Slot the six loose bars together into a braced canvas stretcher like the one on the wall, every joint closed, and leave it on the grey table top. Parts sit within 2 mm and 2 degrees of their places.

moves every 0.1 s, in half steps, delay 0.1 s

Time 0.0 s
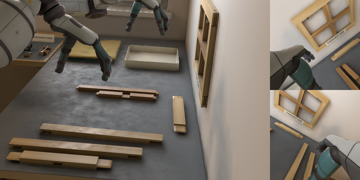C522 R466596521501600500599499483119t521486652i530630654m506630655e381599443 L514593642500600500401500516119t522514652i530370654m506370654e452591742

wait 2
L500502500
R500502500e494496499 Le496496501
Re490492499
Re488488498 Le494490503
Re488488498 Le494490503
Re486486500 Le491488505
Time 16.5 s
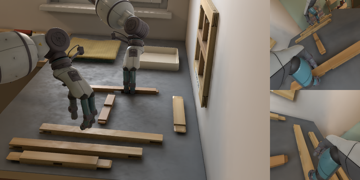C522 R462640527501600501562500421052t522522653i529594655m506594655e355589476 L500649624500600500499500600025t521465653i530420655m506419654e433560728

R453506401498558500500e463500491 L498446484500502500500t503475492i500518494m500510497
R451508402498556502500e463500491 L494444457
R451512404500554502500e467502493 L488462426500504500500
R455508405500554502500e471500494 L487486401500506500500e536504442
R461510418498546502500 L485510389500506500500e538514427
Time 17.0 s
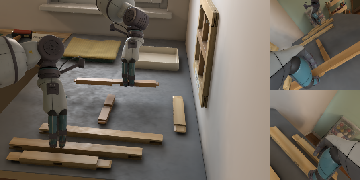C522 R450641501502600501515501401052t522522653i529594655m506594655e344588473 L498638613500600500502500600024t521465653i530420654m506420654e436556726

R474506442498534502500 L486516385500506500500e535520420
R483506465498520502500 L485514391500506500500e532522418
L484512395500506500500e527518419
R498500498500502502500 L486508411
L489508436500502500500
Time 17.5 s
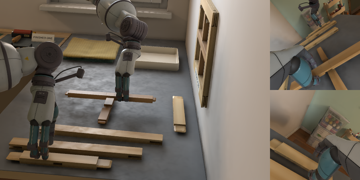C522 R445643489501600500493500400052t522522653i529594655m506594655e340588472 L494642583500600500507500600024t522465653i530420654m506420654e445561705

R500500500500500500500 L495506463
L498502486
L498500498
L498500502498500500500
hold
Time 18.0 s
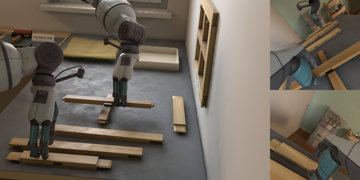C522 R445642489501600500493500400052t522522653i529594655m506594655e340588472 L493643576500600500508500600024t522465653i530420654m506420654e447562697

R500502500
hold
hold
R498502500
hold
R498502500
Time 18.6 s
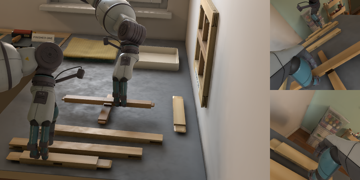C522 R444643489501600500493500400052t522522653i529594655m506594655e340588472 L493643576500600500508500600024t522465653i530420654m506420654e447563697

hold
hold
L505508507501500508500
L511516512502498514500
L509518507502498512500
L504512503501498506500
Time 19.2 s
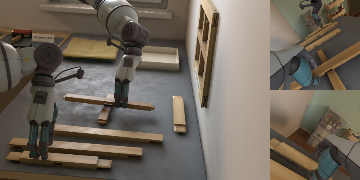C522 R444643489501600500493500400052t522522653i529594655m506594655e340588472 L494645578494600501507500600024t522465653i530420654m506420654e447564696

L500508500
hold
L496502501
L496500501
L494502501
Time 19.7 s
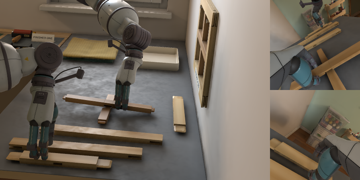C522 R444643489501600500493500400052t522522653i529594655m506594655e340588472 L494646578492600501506500600024t522465653i530420654m506420654e447565695

L494502501
L494502499505500497500
L496500497511502493500
L497500495513502492500e518476486
L497500495515500492500
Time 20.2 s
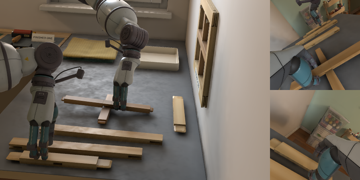C522 R444643489501600500493500400052t522522653i529594655m506594655e340588472 L493647578495600506507494600024t522465653i530420654m506420654e447564695

L499504496513500494500
L503502496511500495500
L504502499
L504500499
L503502496
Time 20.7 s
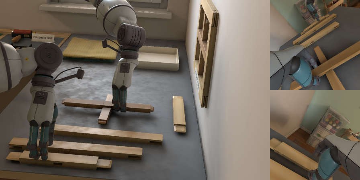C522 R444643489501600500493500400052t522522653i529594655m506594655e340588472 L493648578500599515507485599024t522465653i530420654m506420654e451560691

L501502492
L501500490
L499500492
L499502496494500501500
L498506500488500500500
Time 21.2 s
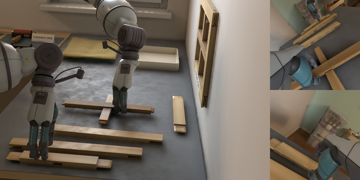C522 R444643489501600500493500400052t522522653i529594655m506594655e340588472 L493648576500599514507486599024t522465653i530421654m506420654e451560689

L499508504484500502500
L499506504484500502500
L501504504488500500500
L500504502492500501500
L500502500494500501500
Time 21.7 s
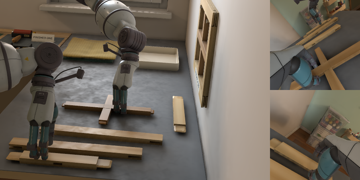C522 R444643489501600500493500400052t522522653i529594655m506594655e340588472 L493650576499600502507498600024t522465653i530421654m506420654e447565694

hold
hold
hold
R498512498 Lt502481494i499513496m501507497
R499522494 Lt500493498i500504499m500502499
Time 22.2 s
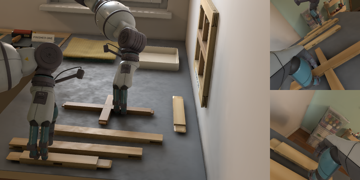C522 R444643489501600500493500400052t522522653i529594655m506594655e340588472 L493650576499600500507500600024t522465653i530420654m506420654e446566695

R499526496 Lt500501500i500499500m500499500
R498524498
R498524500 Li500499500m500499500
R500520500t500502500i500497500m500498500 L500496500
R500512500t500505500i500494500m500495500 L500474500t500501500i500498500m500498500
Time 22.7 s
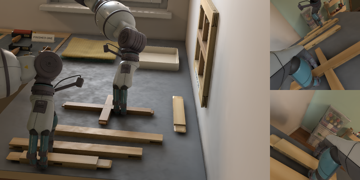C522 R444650489501600500493500400052t522522653i529594655m506594655e338590474 L493650576499600500507500600028t521467653i530418655m506418654e446566695

Rt500509500i500491500m500492500 L504450501500496498500t500506500i500494500m500494500
Rt500511500i501488500m500490500 L520442503500482498500t500510500i500491500m500491500e511466522
Rt500510500i501493499m500495500 L535454507500466498500t500511500i500489500m500490500e511468524
Rt500499500m500499500 L549476509500452500500t500510500i500489500m500490500
Rt500508498i500493498m500497498 L555498512500444500500t500510500i499489500m500489500
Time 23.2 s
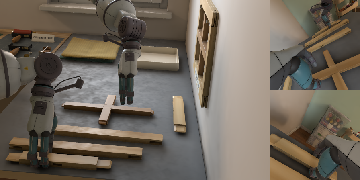C522 R444650489501600500493500400036t522530654i530586655m506586655e338590474 L498638577500600500489500599050t521477653i530407655m506407654e448560699

Rt501517495i499486496m500493497 L559504510500440500500t500511500i499490500m500489500
R502500502t502525493i499482495m500490497 L559506508500440498500t500511500i500490500m500489500
R502478502m500491497 L559506508500440498500t500511500i500489500m500489500
R501452508500498500500t502525493e506484487 L559506510500440498500t500511500i500489500m500489500
R495438534500484500500 L559506512500440498500t500511500i500489500m500489500
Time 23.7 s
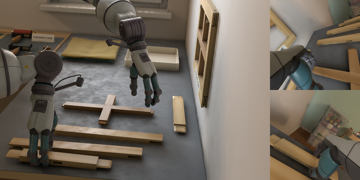C522 R444648489501600500493500400034t522530653i530584654m506585654e339590474 L514640579499600500439499579084t521494653i530390655m506390654e447562699

R489444565500466500500 L559508512501440496500t500511500i500490500m500489500
R481468590500454502500 L557510510501440496500t501510500i500490500m500490500e495528461
R480488598500446500500 L557508512502440498500t500510499i500490499m500490500e500522456
R480502604500442500500 L557506510502442498500t500507499m500492500e503518448
R480504604502442500500 L551510509502446498500t500504499i500497499
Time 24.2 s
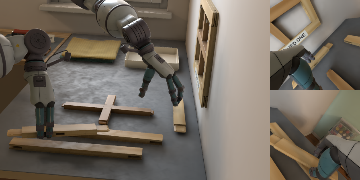C522 R440638509501600499530499405034t522530653i529584654m506585654e337586470 L530641583499600499406499535118t521511653i530372654m506373655e446568690

R481502606502442500500e497492494 L542506506502456498500
R481502606502442500500e501494494 L527504506502470498500
R479504606502442500500e502498498 L514502504502484498500
R479504608502442500500e504500501
R481500608502442500500e510502503
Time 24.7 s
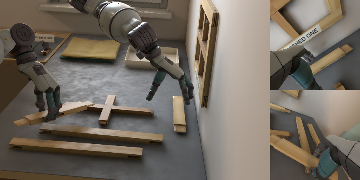C522 R435639538500600499575499433034t522530653i529584654m506585654e337585469 L538642584499600500400499506119t521514652i530370654m506369655e446571680

R481502606502440500500e514504504
R479504606504440501500e515506506
R482506602504444501500e519508509
R492522584502454500500e516510512 L502496498
R500544559502466500500e512512514
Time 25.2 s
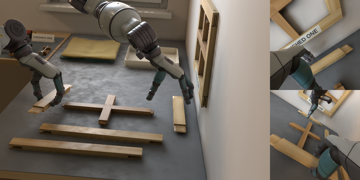C522 R430640566501600499598499480034t522530653i529584654m506585654e342587471 L538642584500600500400500506119t521514652i530370654m506369655e447571679

R506552531504482501500e503510508
R509546509e497508506
R508526499
hold
hold
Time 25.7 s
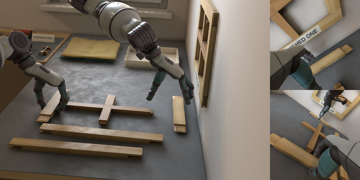C522 R431650571501600500600499491034t522530653i529584654m506585654e343590474 L538642584500600500400500506119t521514652i530370654m506369655e447571679

hold
L502512502
L503520505500502498500
L501524504
L501522504
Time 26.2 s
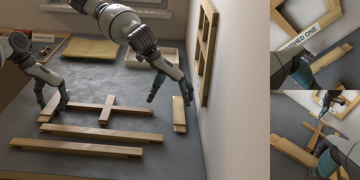C522 R431650571501600500600499491034t522530653i529584654m506585654e343590474 L539645584500600500400500507119t521514652i530370654m506369655e446572679

L500522500
Rt501525493 L500520500
L500512500
hold
hold
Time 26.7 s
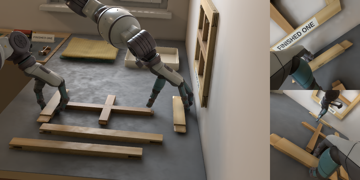C522 R431650571501600500600499491034t522530653i529584654m506585654e343590474 L539649585501600500400500507119t521514652i530370654m506369655e445574678

Lt500498501i500502501m500502500
Lt500496501m500501500
Lt500492502i500504501m500502500
Lt500499501m500502500
Lt500498500i500504500m500505500
Lt500498500i500504500m500505500
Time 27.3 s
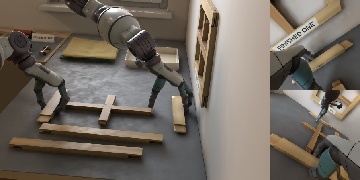C522 R431650571501600500600499491034t522530653i529584654m506585654e343590474 L539650585501600500400501507114t522508653i530375655m506372655e445574678

Lm500505500
Lt500495501i500502501m500501500
Lt500490501i500505501m500502500
Lt500482502i500511502m500504501
Lt500476501i500516501m500508500
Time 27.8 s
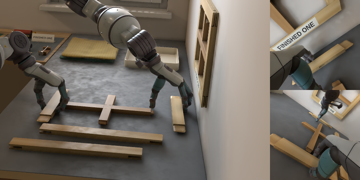C522 R431650571501600500600499491034t522530653i529584654m506585654e343590474 L539650585501600500400501507100t522499654i530381656m506378655e445574678

Lt500481500i500513501m500508500
Lt500492499i500506499
Lt500519498i500490498m500499500
hold
hold
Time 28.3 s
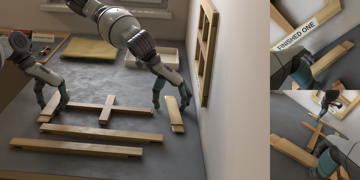C522 R431650571501600500600499491034t522530653i529584654m506585654e343590474 L539650585501600500400501507083t522490654i530389655m506385655e445574678

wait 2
Lt500498500i500501500m500501500
Lm500500499
Lt500492501i500505501m500502500
Lt500499500i500502500m500502500
Lt500495500i500503500
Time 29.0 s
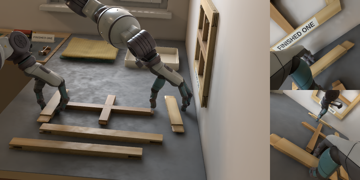C522 R431650571501600500600499491034t522530653i529584654m506585654e343590474 L539650585501600500400501507091t522497653i530386655m506384654e445574678

Lt500501499i500498499
Lt499500500i500501500m500503500
Lt500493500i500505500m500504500
Lt500498500i500502500m500501500
Lt500499500i500503500m500503500
Lt500498500i500502500
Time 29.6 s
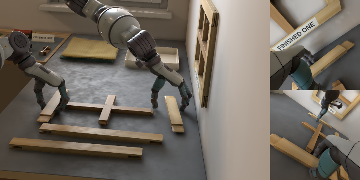C522 R431650571501600500600499491034t522530653i529584654m506585654e343590474 L539650585501600500400501507080t522491653i530391655m506389655e445574678

Lt500489500i500508500m500505500
Lt500498500i500502500m500502500
Lt500499500i500501500m500501500
Li500501500m500502500
Li500503500m500505500
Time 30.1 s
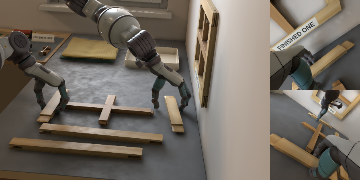C522 R431650571501600500600499491034t522530653i529584654m506585654e343590474 L539650585501600500400501507073t521487653i530395655m506393655e445574678

Lt500496500i500503500m500502500
Lt500489499i500507499m500503499
Lt501484498i500510499m500504499
Lt501481497i500513499m500508499
Lt499504501i500500501m500501501
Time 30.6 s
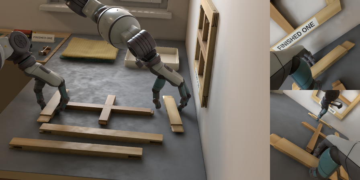C522 R431650571501600500600499491034t522530653i529584654m506585654e343590474 L539650585501600500400501507056t522477653i530403654m506398654e445574678

Lt499506502i500499501m500501501
Lm500504501
Lt500502500m500508500
Lm500510500
Lm500511500
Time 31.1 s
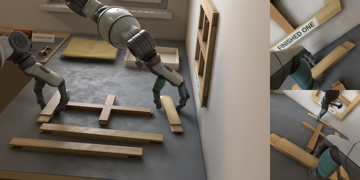C522 R431650571501600500600499491034t522530653i529584654m506585654e343590474 L539650585501600500400501507051t521477653i530405655m506405655e445574678

Lm500511500
Lt501494499i500505499m500500499
Lt501483497i500512498m500501498
Lt502474495i500517497m500503498
Lt502477495i500515497m500506498
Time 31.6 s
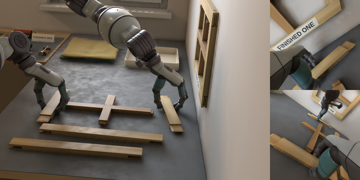C522 R431650571501600500600499491034t522530653i529584654m506585654e343590474 L539650585501600500400501507038t522471652i529411654m506414654e445574678

Lt502479495i500516497m500508498
L500496500t502479495m500509498
L498480500
L496460499t502478494i500516496
L489446488e511478510
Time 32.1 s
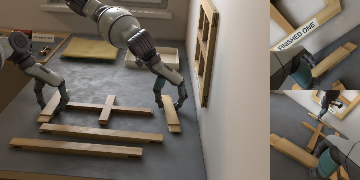C522 R431650571501600501600499491034t522530653i529584654m506585654e343590474 L539648585501600500400500507034t521469653i530413654m506416654e445574678

L485448478500502500500
L483488475500504500500
L482536485500502502500
L485554494
L494534499
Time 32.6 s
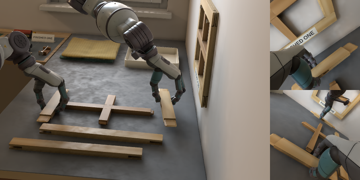C522 R431650571501600501600500491034t521530653i529584654m506585654e343589474 L535643581500600500400500508034t521469653i530413654m506416654e445573678

L496518501
hold
hold
hold
R504502501 L494504501500510500500
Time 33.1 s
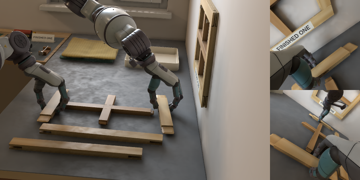C522 R431650571501600500600499491034t521530653i529584654m506585654e343589474 L534648581500600500400500508034t521469653i530413654m506416654e444575678

R506502499 L487506504498518500500
R508502499500502500500 L489506505498516500500t503477494i499515496
R510504499 L492504503500510500500e502494514
R510504499 L492502501500506502500
R510504497 L492502501
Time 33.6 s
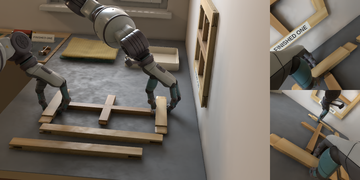C522 R433650571501600501600499490034t521530653i529584654m506585654e344590474 L531649581501600500402501519034t521469653i530413654m506416654e444574682

R510504497 L490502501
R512504498 L488500500
R512504498 L490500503
R512504498 L492500501
R508504497 L494500499
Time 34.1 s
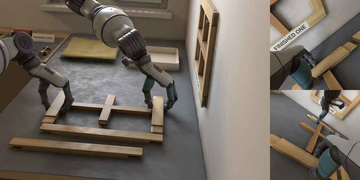C522 R435650571501600501600500490034t521530653i530584654m506585654e345590475 L528649582500600500402500520034t521469653i529413654m506416654e443575684

R506504497
R505504497500502500500
L500500500
hold
hold
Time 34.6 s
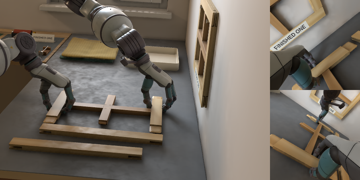C522 R437650571501600501599500490034t521530653i530584654m506585654e346590475 L527649582500600500402500520034t521469653i529413654m506416654e443575684

R500502500498502500500 L502500500500502500500
R500502500498504500500 L502500500500504500500
L500500500500504500500
R502502500500504500500
hold
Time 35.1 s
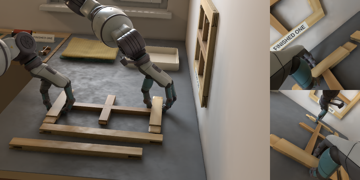C522 R437650571501600501599499488034t520530653i530584654m506585654e346591476 L527649582500600500402500522034t521469653i529413654m506416654e443575685

hold
Rt502520495i500489497m501494498 L500502500t502483496i500512497m500506498
Rt501507499i500496500m500498500 Lt501494499i500504499m500502499
Rt500499500i500501500m499500500 Lt500501500i500499500m500499500
Rm500501500
Ri500501500 Li500499500m500499500
Rt500499500i500501500m500501500 Lt500501500m500499500
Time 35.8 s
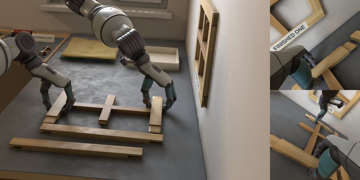C522 R437650571501600501599499487038t520528653i530585654m506587654e346591476 L527650582500600500402500522038t521471653i529411654m505414654e443575685

Rt500498500i500503500m500503500 Lt500503500i500497500m500497500
Rt501493500i500509500m500507500 Lt500508500i500493500m500492500
Rt501491500i500512500m500507500 Li500493500m500492500
Rt501491500i500512500 Li500496500
Rt501494500i500508500 Li500500501
Rt501498500i500505500m500501500 Li500501500
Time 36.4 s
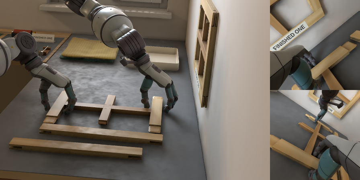C522 R437650571501600501599499487055t521519653i530596654m506594654e346592476 L527650582500600500402500522053t521479653i530404654m505406654e443575685

R500498500t501499500i500504500m500504500 L500496500t500502500i500499500m500498500
R500478500t500499500i500504500m500505500 L500476500t500503501i500498500m500497501
R503454496500498500500t500500501i500500501 L498452498500504498500m500497500
R511436479500486500500t500501500i500497500m500501500e517456462 L486442482500516498500e514472514
R520436456500474500500i500496500e515426435 L471452464500530500500
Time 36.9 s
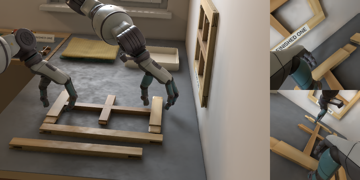C522 R437645571501600501599499487064t522516653i530603654m506599654e347590475 L527644581501600500403501523059t521482653i530403655m505402655e444573686

R532448430500460500500m500499500e503398418 L459476444500542502500
R538466412500448502500e492382412 L451498431502552502500
R544470403502444502500e489374418 L448506426500556500500
R544470403504446501500e491380432 L447506428500556502500
R541472409504448501500e495394447 L449508434500552502500
